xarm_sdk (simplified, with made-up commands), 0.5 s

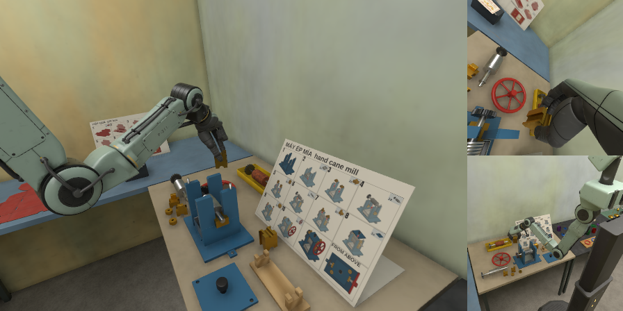R 619 190 240, 28 -17 -95, 54 84 1, 31, tips 20 30 148, 31 80 150, 9 80 150, -13 52 67. Base. Camera 261 -510 553, 47 79 -38, 83 -54 -10
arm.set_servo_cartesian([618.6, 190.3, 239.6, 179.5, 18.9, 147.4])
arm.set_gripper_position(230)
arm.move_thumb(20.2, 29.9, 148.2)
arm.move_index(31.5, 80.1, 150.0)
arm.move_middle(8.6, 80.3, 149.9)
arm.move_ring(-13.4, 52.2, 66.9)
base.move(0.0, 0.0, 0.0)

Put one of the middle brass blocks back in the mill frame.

arm.set_servo_cartesian([535.9, 180.0, 249.3, 180.1, 18.4, 168.8])
arm.set_gripper_position(121)
arm.move_thumb(21.8, 53.3, 141.3)
arm.move_index(29.7, 67.4, 146.6)
arm.move_middle(7.1, 68.8, 145.5)
arm.move_ring(-13.4, 52.3, 67.0)
base.move(-0.1, 0.0, 0.0)
